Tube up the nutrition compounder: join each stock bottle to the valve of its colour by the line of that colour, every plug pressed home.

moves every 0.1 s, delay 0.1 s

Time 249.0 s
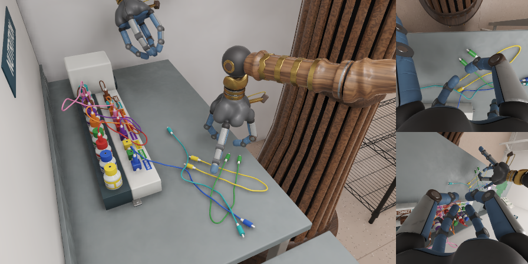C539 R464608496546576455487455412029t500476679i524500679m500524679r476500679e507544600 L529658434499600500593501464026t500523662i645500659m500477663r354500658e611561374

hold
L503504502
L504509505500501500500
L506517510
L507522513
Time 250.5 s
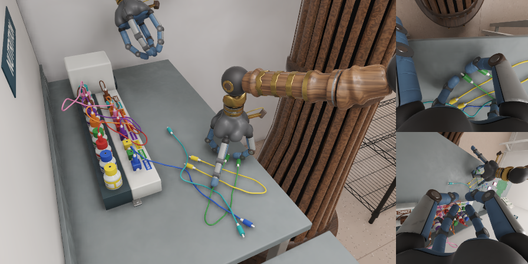C539 R464608496546576455487455412029t500476679i524500679m500524679r476500679e506544600 L530673436500600500593500463025t500522662i645500659m500477663r354500658e609564379

Lt500501501
Lr500500499
Lt500497500m500502500
Lt500495500m500505500
L501500500t500495500
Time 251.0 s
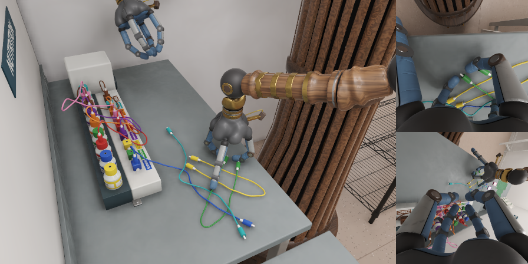C539 R464608496546576455487455412029t500476679i524500679m500524679r476500679e506544600 L529674434500600500593500463025t500522663i645500659m500478663r354500657e609564379

Lt500495500m500505500
Lt500495500m500505500r500500501
Lt500495500m500505500
Lt500495500m500505500
Lt500495500m500505500
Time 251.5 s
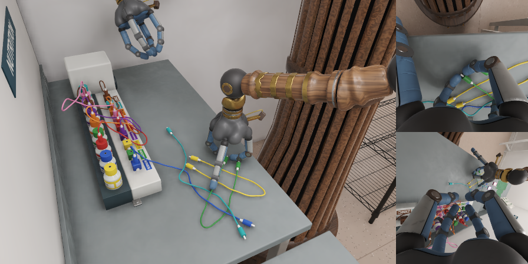C539 R464608496546576455487455412029t500476679i524500679m500524679r476500679e506544600 L529674434500600500593500463009t500514663i645500659m500485663r353500657e609564379

Lt500495500m500505500
Lt500495500m500505500
Lt500496497i501500499m500506496
Lt500489490i498500502m500518485r504500503
Lt500482483i494500505m500527474r508500507
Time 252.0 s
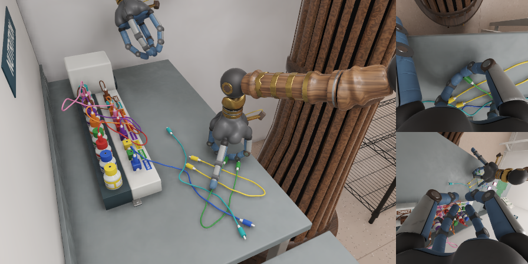C539 R464608496546576455487455412029t500476679i524500679m500524679r476500679e506544600 L529674434500600500593500463000t500508664i645500659m500489664r354500657e609564379

Lt500482484i491500507m500527474r508500507
Lt500486488i491500507m500522480r508500506
Lt500488490i494500505m499520483r509500507
Lt500491493i497500502m499515488r509500507
Lt500489491i498500501m499518485
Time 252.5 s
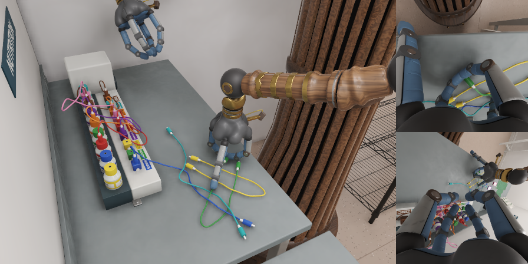C539 R464608496546576455487455412029t500476679i524500679m500524679r476500679e506544600 L529674434500600499593500463000t500505661i631500670m501494660r359500662e609564379

Lt500487488i498500501m499521481
Lt500484486i497500502m499524478r508500506
Lt500483484i495500503m499526475
hold
Lt500483484i497500502
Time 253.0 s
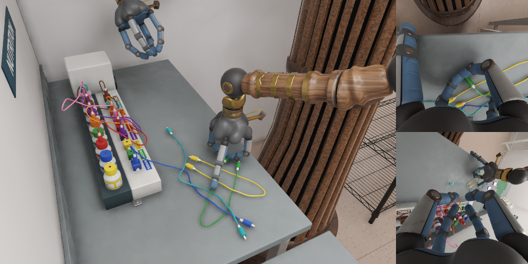C539 R464608496546576455487455412029t500476679i524500679m500524679r476500679e506544600 L529674434500600499593500463000t500505661i628500672m501493661r361500663e609564379

Li497500502r508500506
hold
Li499500501
hold
Li500499500r508500506
L502497500i501500499r508500506
L502491500i502500499
L501482499t500491489i506500496m499517483r502500502
L500474500t500505497i511500492m499499495r493500495
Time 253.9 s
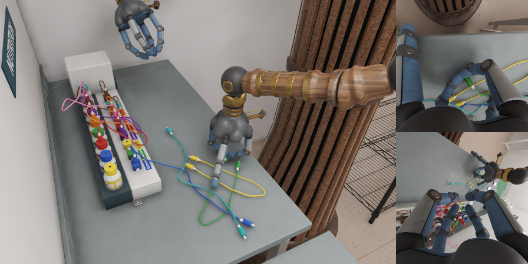C539 R464608496546576455487455412029t500476679i524500679m500524679r476500679e506544600 L530672434500600499593500463000t500505661i628500671m501493661r366500668e609564378

L501472500t500516501i513500490m499486501r489500491
L501474499t500515503i508500493m500484504
L501481499r491500492
L502489500i506500495r495500496
L502495500r495500496
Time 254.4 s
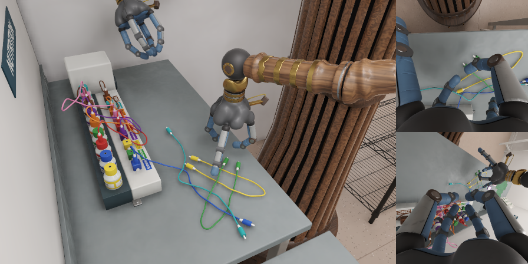C539 R464608496546576455487455412029t500476679i524500679m500524679r476500679e506544600 L529659434500600500593500463022t500521663i641500662m500480662r358500661e610561373

Lm500499500
hold
hold
hold
hold
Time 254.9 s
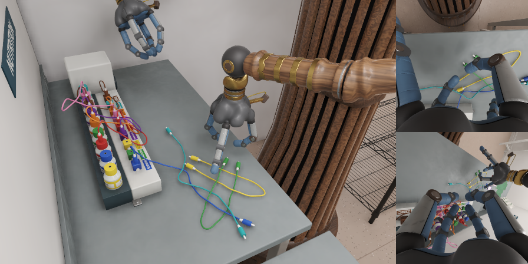C539 R464608496546576455487455412029t500476679i524500679m500524679r476500679e506544600 L529658434500600500593500463025t500522663i646500657m500477663r355500659e610561373

hold
hold
L500500498500494500500
L499500495500486500500
L498500492501476500500
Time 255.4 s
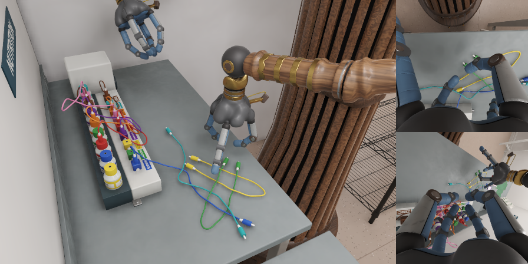C539 R464608496546576455487455412029t500476679i524500679m500524679r476500679e506544600 L529658434500600500594500467025t500522663i646500657m500477663r356500659e610561374

L497500491501469500500
L498500491500471500500
L499500493499477500500
L499499496499487500500
L500499498
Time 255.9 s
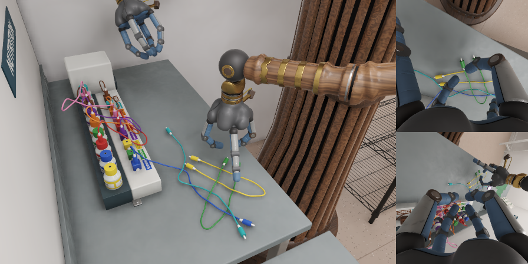C539 R464608496546576455487455412029t500476679i524500679m500524679r476500679e506544600 L528658429501600501599499514025t500522663i646500657m500477663r356500659e618567382

L501500499500499500500
hold
hold
hold
L502504501500506501500
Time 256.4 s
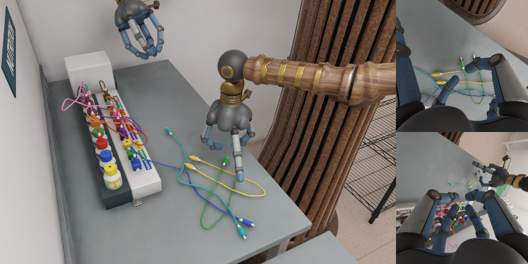C539 R464608496546576455487455412029t500476679i524500679m500524679r476500679e506544600 L527658429501600500598499519025t500522663i646500657m500477663r356500659e618567383

L503510503500512501500
L504518506500519500500e490497496
L505524508500524500500
L505525507500521500500
L503522504500515500500
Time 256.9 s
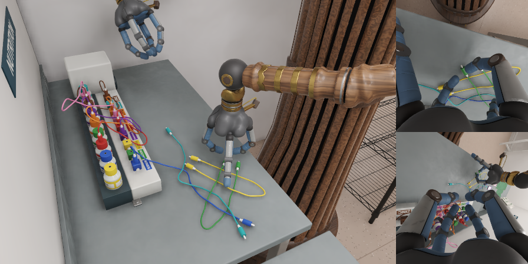C539 R464608496546576455487455412029t500476679i524500679m500524679r476500679e506544600 L529667432501600500599499488025t500522663i646500657m500477663r356500659e614566381

L501515500501508501500
L500509496
L500504493
L499502492
L498501494
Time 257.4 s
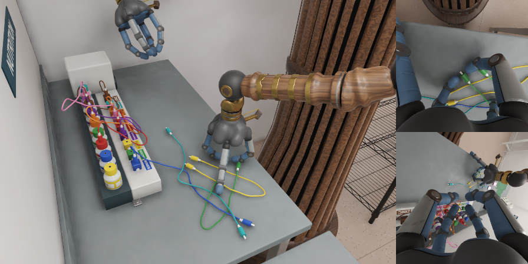C539 R464608496546576455487455412029t500476679i524500679m500524679r476500679e506544600 L528673431500600500597500478025t500522663i646500657m500477663r356500659e611565380

L499501496t500497500m500503500
Lt500495500m500505500
Lt500495500m500505500
Lt500495500m500505500
Lt500495500m500505500
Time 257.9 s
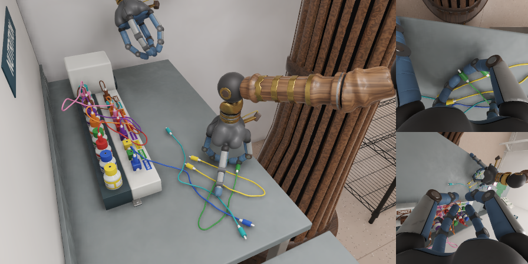C539 R464608496546576455487455412029t500476679i524500679m500524679r476500679e506544600 L528674429500600501598500478016t500517663i646500657m500482663r356500659e611565380

Lt500495500m500505500
Lt500499500m500501499
Lt500492494i498500502m500513491r501500500
Lt500485487i494500505m500523481r504500503
Lt500480482i492500507m500530473r507500506
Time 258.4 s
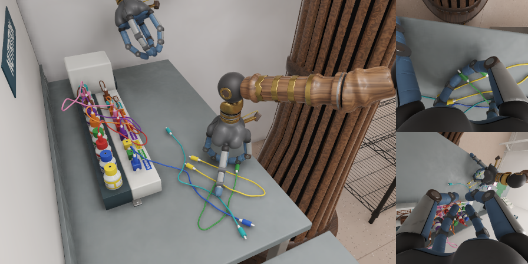C539 R464608496546576455487455412029t500476679i524500679m500524679r476500679e506544600 L528674429500600501598500478008t500513663i646500658m500486662r357500660e611565379

Lt500481483i492500506m500528474r508500507
Lt500481484i492500506m500528475r509500507
Li492500506r509500507
Li492500506r510500507
hold
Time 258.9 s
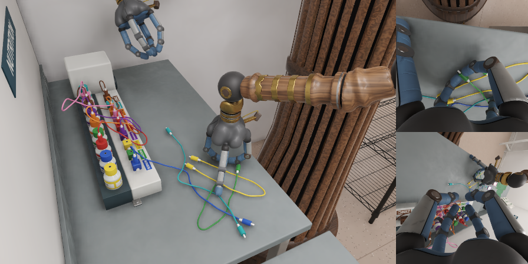C539 R464608496546576455487455412029t500476679i524500679m500524679r476500679e506544600 L527673429500600500598500478006t500512662i637500665m500487662r362500664e611565380

Li492500506
hold
hold
R505500491 L502497501
R510502480 L502490499501501500500
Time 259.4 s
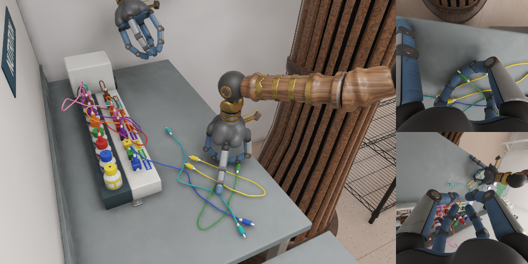C539 R464608495546576455487455412029t500476679i524500679m500524679r476500679e506544600 L528673429500600500598500478006t500512662i635500667m500487662r368500669e611565379

R518505463 L501479494499506500500
R524507449e492512475 L502470487495513502500
R529508439e490514469 L502466478491523505500
R530509435e490515464 L504466469488532507500e494468458
R528509437e491515462 L504469465488537509500e512473464
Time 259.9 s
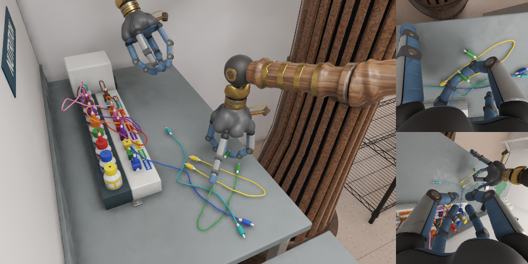C539 R475612470546576455488455411029t500476679i524500679m500524679r476500679e503550589 L528659422493599490588501453006t500512662i629500671m500487662r376500674e610558369

R526508443e493513463 L504472465489537510500e532480473
R525507447e494512464 L505474465490535511500e531471468
R525507449e494510463 L505475466491534513500e521455458
R523507450 L504476466493534514500e516445455
R521507451 L503477466496533514500
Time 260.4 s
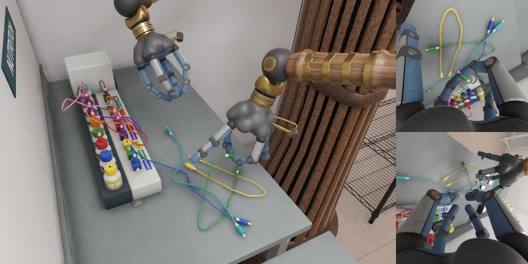C539 R489616440546576455488456411029t500476679i524500679m500524679r476500679e499556569 L528644403463592486538501408006t500512662i629500671m500487662r376500674e622540349

R521507452 L503477467499532514500
R521507453 L504477468500532514500
R520506455e503508461 L504478469502531513500
R520506458e509510461 L503480470503529512500
R519506459 L501480471504528512500
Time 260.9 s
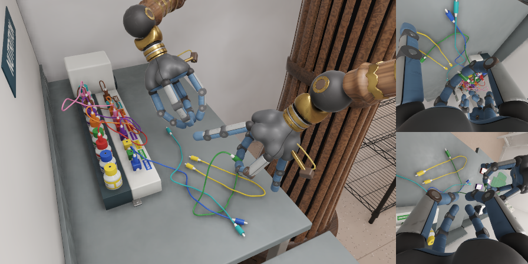C539 R500621414547577456488456411029t500476679i524500679m500524679r476500679e497560547 L529632385441579513479501402006t500512662i629500671m500487662r376500674e632509331

R520506456 L498483474505528512500
R521505452 L494488477506527511500
R522500455 L491496487505521508500
R522493463e495492468 L487505498504512505500
R519488475e495493478 L487509507502505502500
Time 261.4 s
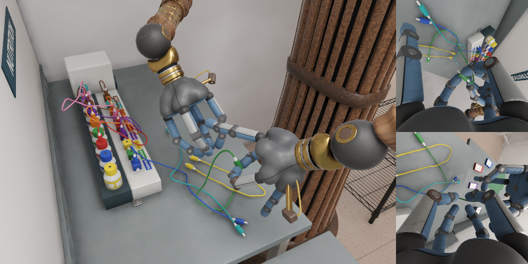C539 R512623389547577456488456411029t500476679i524500679m500524679r476500679e497560525 L527626375441566547438500422006t500512662i629500671m500487662r376500674e635500328

R514485486 L491507508
R509487494 L496503506
R506492498 L499500504
hold
R500499500
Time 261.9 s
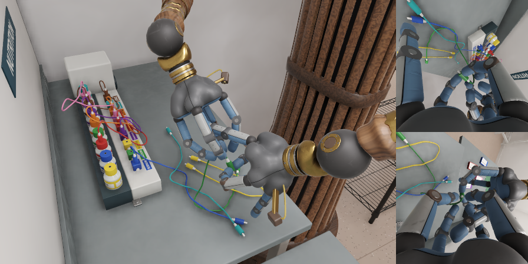C539 R518618383546577455488455411029t500476679i524500679m500524679r476500679e496558519 L523629378442564549436501423006t500512662i629500671m500487662r376500674e631505329

hold
hold
hold
hold
R501499503 L500499502
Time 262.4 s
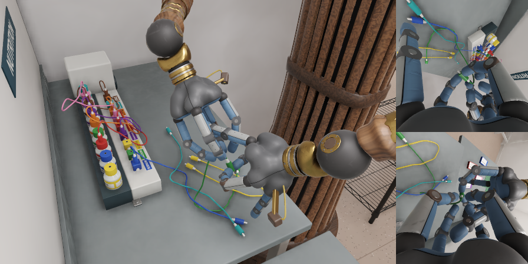C539 R518618382546577455487455412029t500476679i524500679m500524679r476500679e496558518 L523629378441564549436501423006t500512662i629500671m500487662r376500674e631505329

R500499504 L500499503
R500499504 L500499504
hold
hold
hold
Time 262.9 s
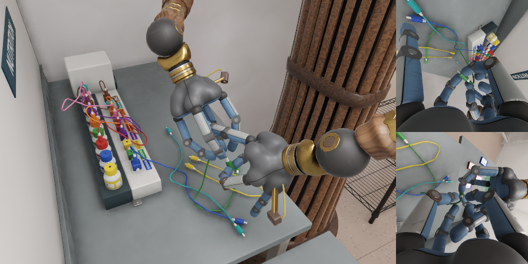C539 R518618383546576455487455412029t500476679i524500679m500524679r476500679e496558519 L523629378441564549436501423006t500512662i629500671m500487662r376500674e631505329

R502501501499501501500
R504504500498502502500t500503500i497500500m500497500r503500500
R507507499497503502500t500506500i495500500m500495500r505500500
R508508498497503502500i495500500m500495500r506500500
R506506499t500506500i494500500m500494500r506500500
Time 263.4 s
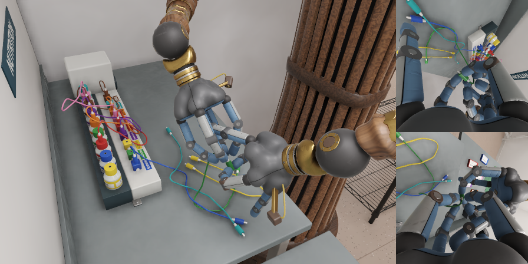C539 R520620382543576451486452413022t500480679i521500679m500521679r479500679e499560521 L523629378441564549436501423006t500512662i629500671m500487662r376500674e631505329

R502503500499501501500t500506500i494500500m500494500r506500500
Rt500506500i494500500m500494500r506500500 L500499501
Rt500506499i494500499m500494499r506500499
Rt500506499i494500499m500494499r507500499
Rt500500499i494500499m500494499r506500499
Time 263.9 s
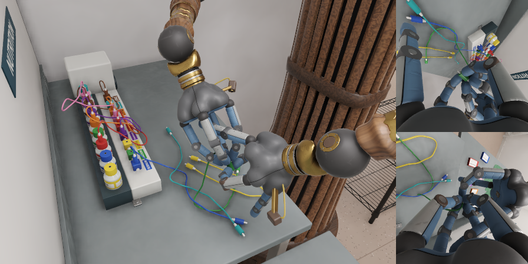C539 R520622381541576450485451414006t500488679i514500679m500513679r487500679e501561521 L523629378441564549436501423006t500512662i629500671m499487662r376500674e631505329

Ri499500499m500497499r506500499
Rt500506497i493500496m500494496r507500496
Rt500509496i490500494m500491494r510500494
Rt500509496i488500494m500490494r510500493
Rt500509496i488500493m500489494r511500493
Rt500509495i487500492m500488493r512500492
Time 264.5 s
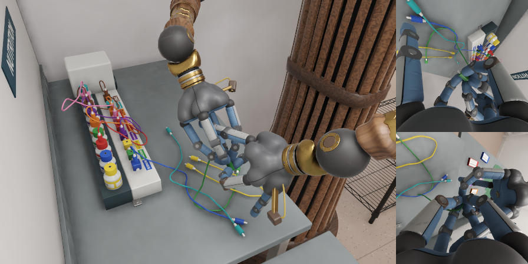C539 R520622381541576450485451414002t500490679i512500679m500511679r490500679e501561521 L523629378441564549436501423006t500512662i629500671m499487662r376500674e631505329

Rt500510495i486500492m500486492r513500492
R501499501t500510494i484500491m500485491r514500491
Rt500511493i483500490m500484490r515500490
Rt500512493i482500489m500483490r517500490
Ri481500489m500482489r518500489 Lt500486488m501522482r496500498
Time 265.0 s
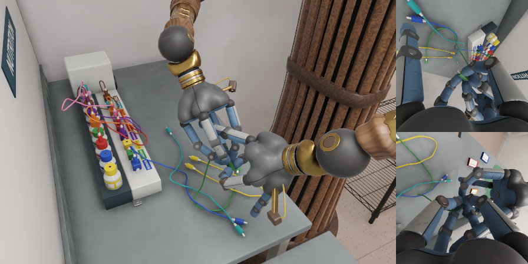C539 R521622381541576450485451414001t500491679i511500679m500511679r490500679e501561521 L523629378441564549436501423006t500512662i629500671m499487662r376500674e631505329

Rt500513492i480500487m500481488r519500488 Lt500495497m500508495r499500499
Rt500514492i479500487m500480487r520500487 Lt500501500m500501500r499500500
Lm500499500r501500501
Lt500501499m500498500
Lt500501499m500498499
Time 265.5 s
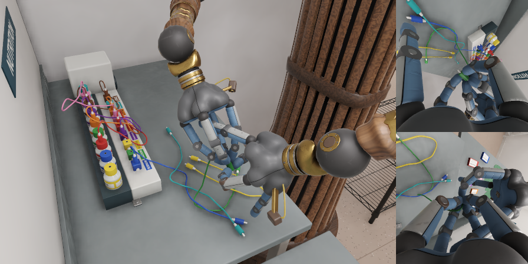C539 R520622381541576450485451414000t500491679i511501679m500511678r490500679e501561521 L523629378441564549436501423010t500515663i629500671m499486663r375500673e631505329

Lt500506499i506500496m500494500r494500496
Lt500508499i507500495m500491500r488500492
Lt500509500m500494501r486500490
Lt500503501i511500491r486500489
Lr488500490
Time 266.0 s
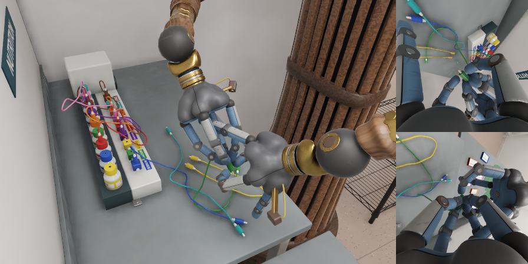C539 R521622381541576450485451414000t500491679i511501679m500511678r490501679e501561521 L523629378441564549436501423026t500523662i634500668m499478662r367500669e631505329

Rt500516490i476499484m500476485r523499485 Li509500493r488500490
Rt500518488i473499481m500474482r526499482 Lt500499500i509500492r487500489
Rt500520487i471499479m500471480r528500480 L501499501i505500496r486500488
L502500500i503500497r485500486
L505501498r487500488
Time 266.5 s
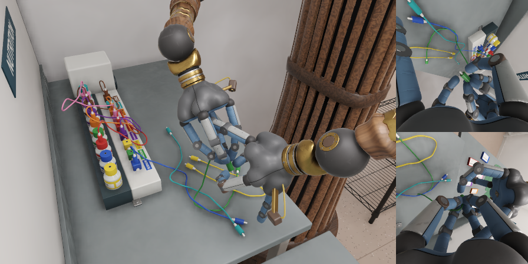C539 R520621381541576450485451414000t500492678i511501679m499511678r491500678e501561521 L523630378442565549436501423026t500523663i645500659m499477663r363500665e630504329

Rt500519487 L510503494i501500499r486500487
L520503485499500499500r485500486
Rt500517489i474499482m501475483r525500483 L529503477497500497500r489500489
Rt500514492i479499487m501480487r520500487 L536501470495500494500r499500499
L540500469493500491500r504500505e505469492
